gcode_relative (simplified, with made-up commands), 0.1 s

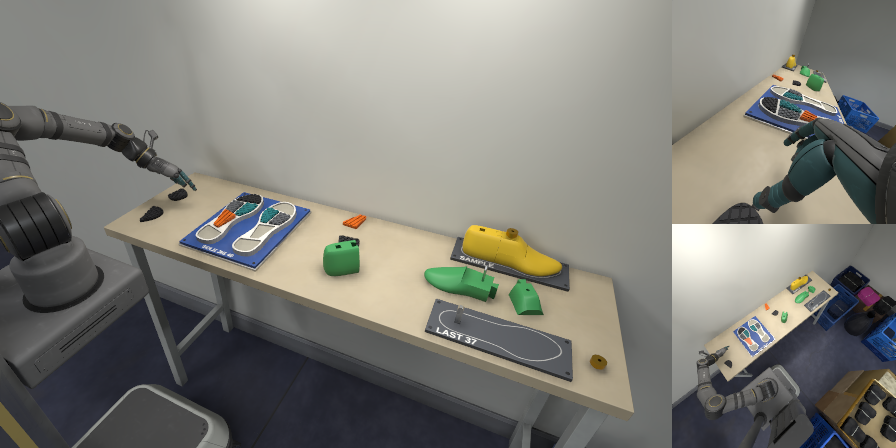R 520 96 67, 46 -8 -89, -15 -99 1, 49, tips 12 -2 104, 13 81 105, 6 37 62. Base. Camera -256 -778 662, 75 35 -57, 42 -91 1

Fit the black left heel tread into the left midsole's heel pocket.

G91 G1 X3.0 Y10.4 Z-6.4 A-0.2 B-1.4 C-0.4 S48.7
